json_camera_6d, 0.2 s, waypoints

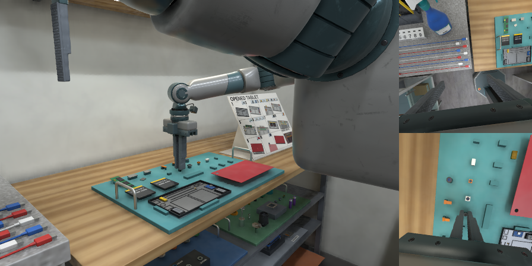R -70 117 994, 0 98 20, 73 14 -67, 12. L -270 -86 402, 0 98 20, 66 -15 74, 128. Base. Camera 345, 0 -98 -20
{"right": {"position": [-0.070, 0.117, 0.994], "rotation": [0.683, -0.142, 0.717, 0.731, 0.139, -0.669], "gripper": 0.012}, "left": {"position": [-0.270, -0.086, 0.402], "rotation": [-0.752, -0.131, 0.646, 0.659, -0.147, 0.737], "gripper": 0.128}, "base": [0.000, 0.000, 0.000]}

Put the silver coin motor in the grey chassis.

{"right": {"position": [-0.071, 0.111, 0.985], "rotation": [0.683, -0.141, 0.717, 0.730, 0.140, -0.669], "gripper": 0.011}, "left": {"position": [-0.270, -0.086, 0.401], "rotation": [-0.752, -0.132, 0.646, 0.659, -0.146, 0.738], "gripper": 0.128}, "base": [0.000, 0.000, 0.000]}
